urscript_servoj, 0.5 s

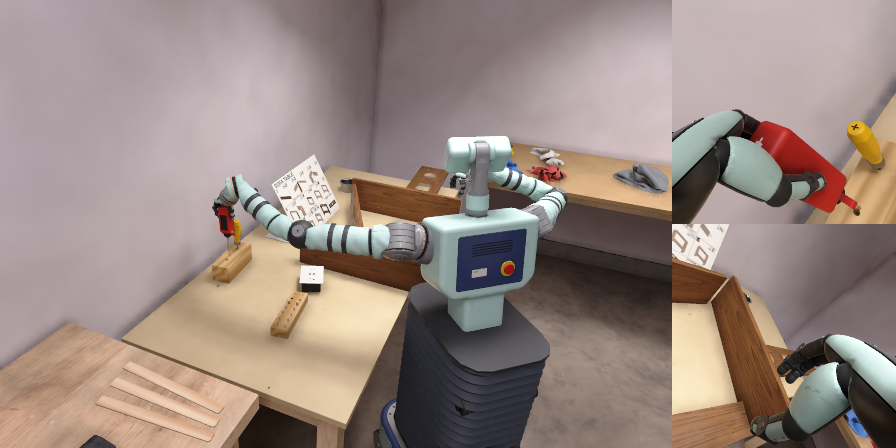R joints 65 72 -31 128 81 -104 96, 538 -223 1013, 26 0 -96, 96 0 26, 48, tips 13 9 104, 18 70 105, 3 70 106. L joints 56 73 5 42 75 -80 24, 576 707 979, 14 -3 -99, -83 -55 -10, 33, tips 28 -16 104, 15 -64 105, 3 -59 105. Torso joints 175. Base. Camera -995 806 1787, 83 -28 -47, -30 -95 4
servoj([1.1294, 1.2513, -0.5363, 2.2385, 1.4171, -1.8156, 1.6728]) # right
rq_move(102) # right
set_thumb([0.013, 0.009, 0.104]) # right
set_index([0.018, 0.070, 0.105]) # right
set_middle([0.003, 0.070, 0.106]) # right
servoj([0.9758, 1.2737, 0.0840, 0.7265, 1.3129, -1.4047, 0.4266]) # left
rq_move(152) # left
set_thumb([0.028, -0.016, 0.104]) # left
set_index([0.015, -0.064, 0.105]) # left
set_middle([0.003, -0.059, 0.105]) # left
set_torso([0.175])
set_base([0.000, 0.000, 0.0000])

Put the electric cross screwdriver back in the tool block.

servoj([1.1281, 1.2523, -0.5355, 2.2391, 1.4174, -1.8145, 1.6724]) # right
rq_move(100) # right
set_index([0.017, 0.070, 0.105]) # right
servoj([1.0462, 1.2642, 0.0538, 0.6321, 1.2735, -1.3638, 0.3693]) # left
rq_move(199) # left
set_thumb([0.025, -0.043, 0.096]) # left
set_index([0.016, -0.051, 0.103]) # left
set_middle([0.003, -0.052, 0.103]) # left
set_base([0.000, 0.000, -0.0003])
